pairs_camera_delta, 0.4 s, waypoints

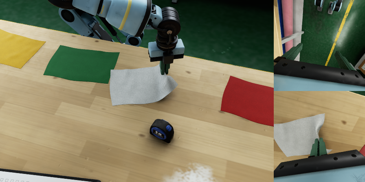R 97 -73 1017, 2 64 77, 99 -12 8, 3. L 251 -539 1164, 2 63 77, 29 -74 60, 110. Camera 802, -2 -63 -77

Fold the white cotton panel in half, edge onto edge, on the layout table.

R: position x=-25 y=-12 z=-21 rotation rx=+0.0 ry=+0.5 rz=+0.6 grip=+2 | L: position x=+0 y=+0 z=+0
